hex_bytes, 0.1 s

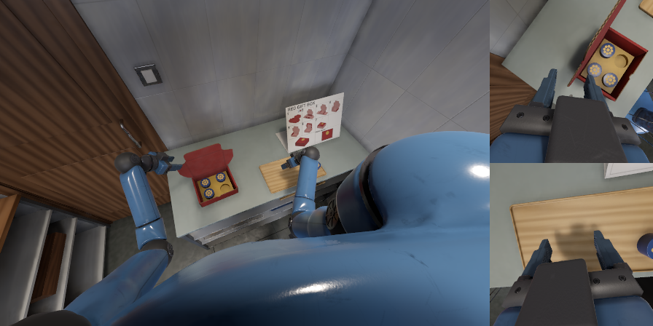R 260 807 507, -16 92 34, 91 1 41, 76. L -331 650 416, 31 80 51, 74 13 -66, 50. Base. Camera 897, 0 84 54, 100 0 0

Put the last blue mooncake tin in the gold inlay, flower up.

7A79367ED800800800312800800800800800800789800800800
